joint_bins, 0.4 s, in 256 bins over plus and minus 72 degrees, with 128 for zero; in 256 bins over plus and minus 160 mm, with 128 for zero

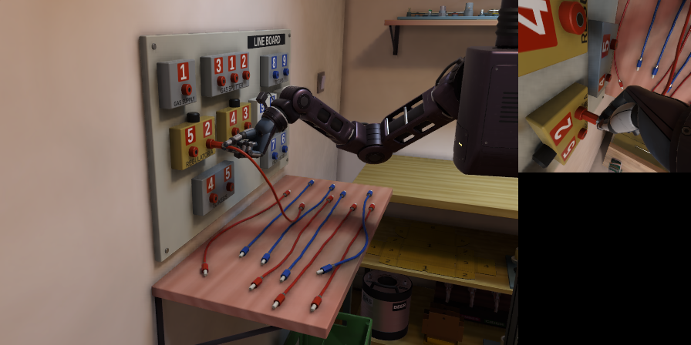R joints 42 29 -30 104 54 -68 171, 602 -57 277, 69 73 3, 8 -3 -100, 0, tips 10 36 105, 14 44 106, 5 37 56, -8 35 49, -18 34 45. Torso joints 820. Base. Camera 298 962 547, 21 -93 -30, -98 -22 0

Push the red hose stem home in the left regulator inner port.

128 128 128 127 128 128 128 33 128 120 128 126 136 128 128 128 130 128 128 130 127 128 129 128 128 128 128
